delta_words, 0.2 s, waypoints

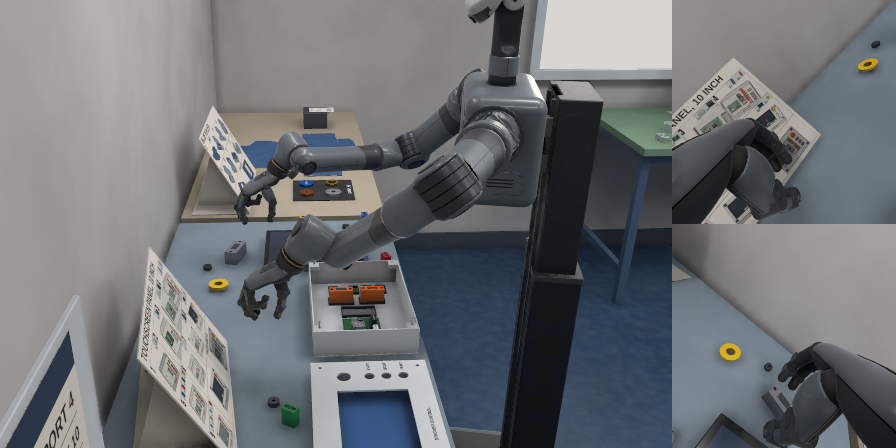R -214 776 1777, 0 100 -1, -100 0 -9, 52, tips 17 12 123, 27 81 125, 6 81 125, -13 40 66. L -145 786 1295, 1 100 0, 99 -1 -14, 30, tips 17 -23 123, 26 -70 125, 6 -70 125, -13 -40 67. Base. Camera 928, 0 41 91, 100 -1 0

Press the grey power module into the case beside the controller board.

R left 71 down 47 away 46 tipaway 1 cw 15 open 1t500500500i500501500r500500499 L down 1 cw 1 open 1t500501500i500500500r500500500 B500500500
